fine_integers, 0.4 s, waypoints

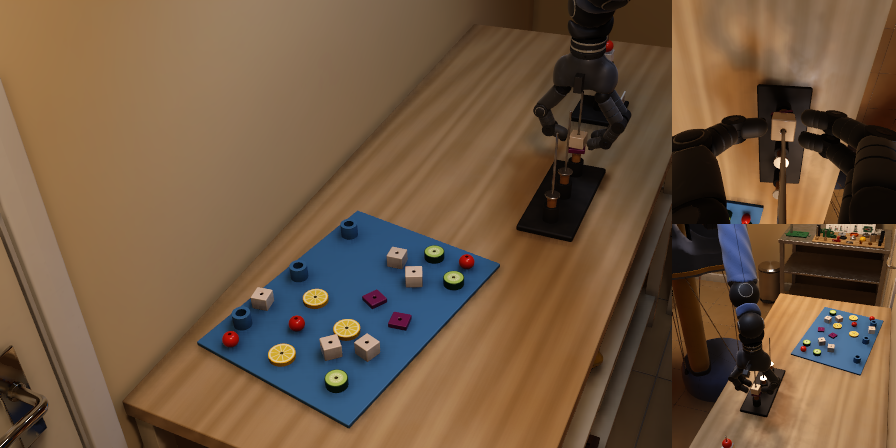R 39 -1135 83, 0 0 -100, -83 55 0, 38, tips 0 -31 159, 15 29 160, -15 29 160. Base. Camera 545 177 897, -3 -81 -58, -99 9 -8
3930,-113472,8311,-14835,27670,-26,3766,0,-3110,15853,1517,2901,15969,-1517,2911,15996,0,0,0

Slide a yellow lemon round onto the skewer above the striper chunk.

4397,-113168,18342,-14835,27669,-26,4791,0,-3586,15834,1517,3474,15968,-1517,3485,15995,-2,-7,1
